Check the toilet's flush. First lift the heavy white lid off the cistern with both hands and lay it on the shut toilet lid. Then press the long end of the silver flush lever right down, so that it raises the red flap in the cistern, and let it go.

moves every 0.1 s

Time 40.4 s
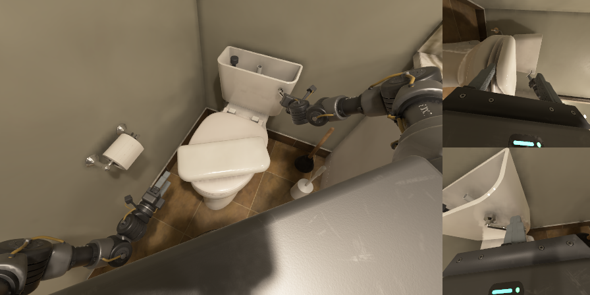C558 R582663426513547587593524473000e611581339 L446685333542511590520402502085e388626255

hold
hold
hold
hold
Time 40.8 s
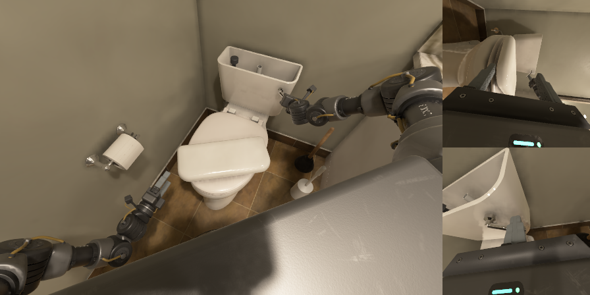C558 R582663426513547587593524473000e611581339 L446685333542511590520402502085e388626255

hold
hold
hold
hold
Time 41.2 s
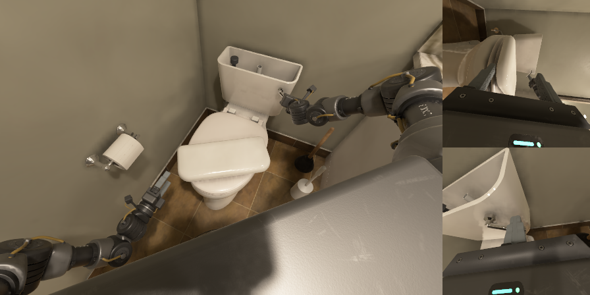C558 R582663426513547587593524473000e611581339 L446685333542511590520402502085e388626255

hold
hold
hold
hold
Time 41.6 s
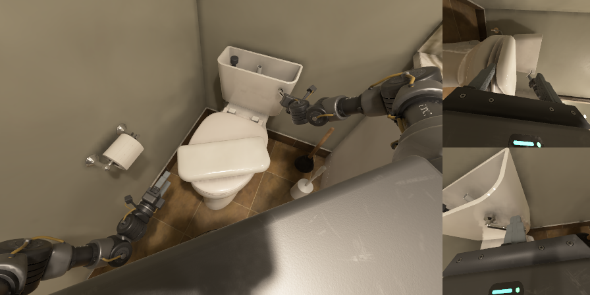C558 R582663426513547587593524473000e611581339 L446685333542511590520402502085e388626255

hold
hold
R500498497
R500485497497499499510e510484498
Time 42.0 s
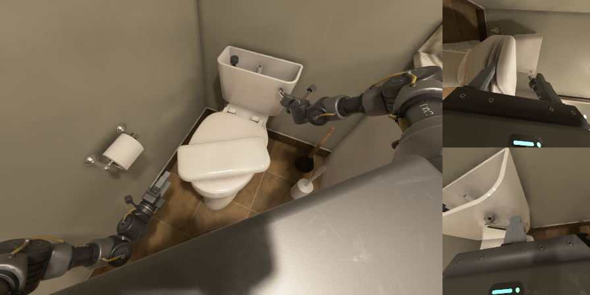C558 R582662425513548587593523473000e611580338 L446685333542511590520402503085e388626255

R499470495498499500507e516476496
R496461493499499500524
R492461486
R496463480500500500540
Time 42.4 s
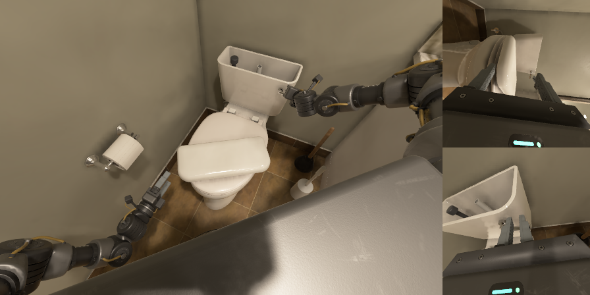C558 R581649421513549586594522474021e618572336 L446686333542511590520402503085e388627255

R497467474500500500532
R497467473500500500540
R496467473 L500500500
R496469474500500500523
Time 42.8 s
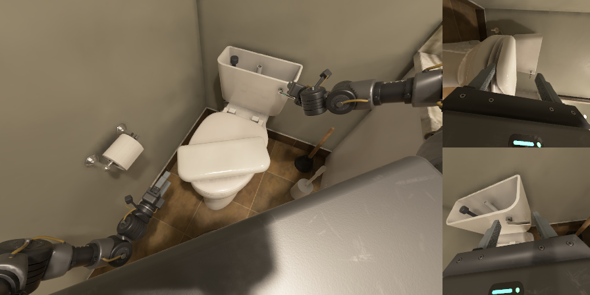C558 R580636411513549586594522474075e626566330 L446686333542511590520402503085e388627255

R497474477
R498480483
R499488490
hold
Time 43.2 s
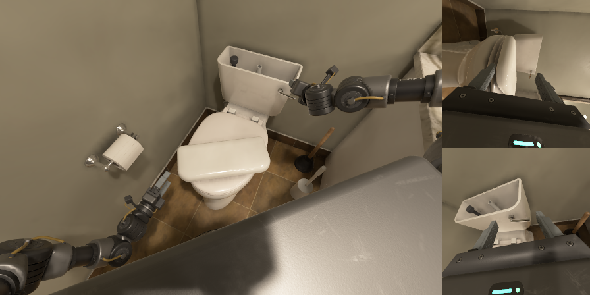C558 R579629405512549586594523474080e631563326 L446686333542511590521402503085e388627255

hold
R500500500
hold
hold
